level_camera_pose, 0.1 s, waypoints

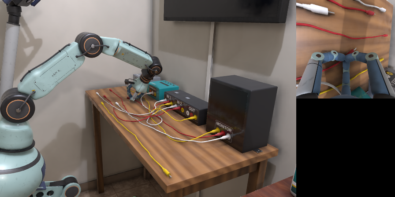R -92 431 1298, -49 81 32, 13 -29 95, 2, tips 0 -10 132, 6 3 130, -8 6 133. Base. Camera 436, 0 31 95, 100 -1 0
R477608574451581532513471595002t500500500i500500500m500500500 B500500500

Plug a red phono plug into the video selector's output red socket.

R477608575451581532514471595000t500506497i497498499m507494494
